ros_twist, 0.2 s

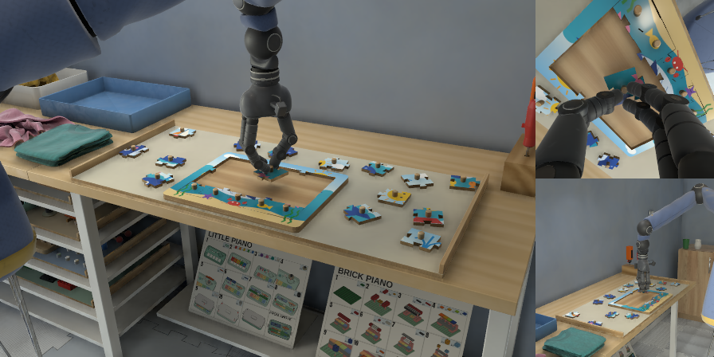R 702 -147 80, 0 0 -100, -88 48 0, 1, tips 0 -14 176, 15 12 178, -15 7 177. Camera -133 -891 570, 67 60 -43, 65 -76 -4

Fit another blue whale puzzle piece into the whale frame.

twist: {linear: {x: -0.053, y: -0.227, z: -0.009}, angular: {x: 0.04, y: -0.02, z: 0.89}}
gripper: {position: 0.000}
thumb: {thumb_x: 0.000, thumb_y: 0.000, thumb_z: 0.000}
index: {index_x: 0.000, index_y: 0.000, index_z: 0.000}
middle: {middle_x: 0.000, middle_y: 0.000, middle_z: 0.000}
